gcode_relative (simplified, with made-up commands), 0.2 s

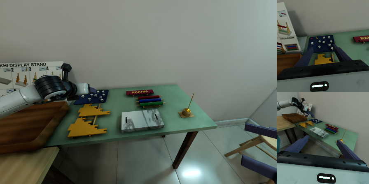R 359 -233 184, 51 80 -33, 84 -55 -4, 128. L 527 432 135, 74 34 -58, 42 -91 0, 88. Base. Head 14 33. Camera 156 22 431, 81 20 -54, 24 -97 0

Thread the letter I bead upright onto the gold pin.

T2 G91 G1 X-3.5 Y23.0 Z-32.4 A-0.1 B0.4 C6.4 S48.0
